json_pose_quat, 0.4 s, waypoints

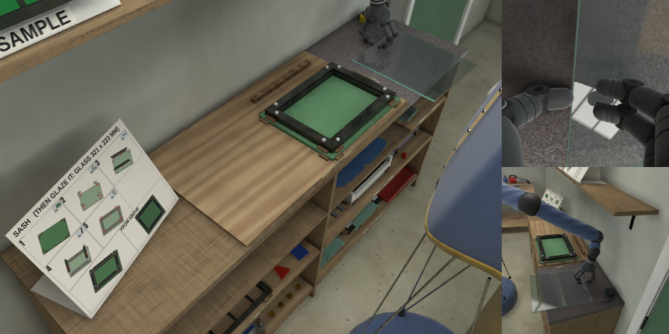R 648 -880 8, -20 2 -98, -97 16 20, 23, tips 0 -25 159, 15 21 160, -15 20 160. Base. Camera 135 867 1124, 37 -58 -73, -84 -54 0
{"arm": {"position": [0.648, -0.880, 0.008], "rotation": [0.068, 0.643, -0.759, -0.073], "gripper": 0.023, "thumb": [0.000, -0.025, 0.159], "index": [0.015, 0.021, 0.160], "middle": [-0.015, 0.020, 0.160]}, "base": [0.000, 0.000, 0.000]}

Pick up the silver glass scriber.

{"arm": {"position": [0.587, -0.866, 0.005], "rotation": [0.070, 0.643, -0.759, -0.082], "gripper": 0.017, "thumb": [0.000, -0.020, 0.159], "middle": [-0.015, 0.019, 0.160]}, "base": [0.000, 0.000, -0.001]}
